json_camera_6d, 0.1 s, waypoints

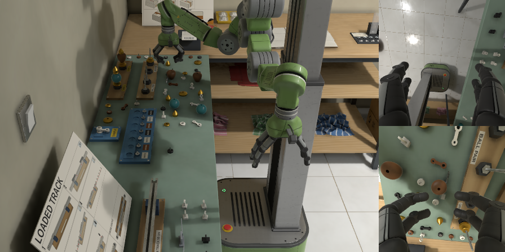R -94 -296 2124, 0 83 56, -98 10 -15, 44, tips 18 -30 130, 18 30 131, -18 30 130, -18 -30 130. L 257 93 1309, 0 83 56, -100 4 -5, 126, tips 18 74 147, 18 -74 147, -18 -74 147, -18 74 147. Base. Camera 1016, -1 -83 -56
{"right": {"position": [-0.094, -0.296, 2.124], "rotation": [0.176, 0.549, -0.817, -0.984, 0.098, -0.146], "gripper": 0.044, "thumb": [0.018, -0.030, 0.130], "index": [0.018, 0.030, 0.131], "middle": [-0.018, 0.030, 0.130], "ring": [-0.018, -0.030, 0.130]}, "left": {"position": [0.257, 0.093, 1.309], "rotation": [0.065, 0.554, -0.830, -0.998, 0.039, -0.052], "gripper": 0.126, "thumb": [0.018, 0.074, 0.147], "index": [0.018, -0.074, 0.147], "middle": [-0.018, -0.074, 0.147], "ring": [-0.018, 0.074, 0.147]}, "base": [0.000, 0.000, 0.000]}

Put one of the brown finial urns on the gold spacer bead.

{"right": {"position": [-0.086, -0.286, 2.119], "rotation": [0.175, 0.539, -0.824, -0.984, 0.107, -0.139], "gripper": 0.043, "thumb": [0.018, -0.030, 0.130], "index": [0.018, 0.030, 0.130], "middle": [-0.018, 0.030, 0.130], "ring": [-0.018, -0.030, 0.130]}, "left": {"position": [0.256, 0.093, 1.310], "rotation": [0.065, 0.555, -0.829, -0.998, 0.039, -0.053], "gripper": 0.126, "thumb": [0.018, 0.074, 0.147], "index": [0.018, -0.074, 0.147], "middle": [-0.018, -0.074, 0.147], "ring": [-0.018, 0.074, 0.147]}, "base": [0.000, 0.000, -0.001]}
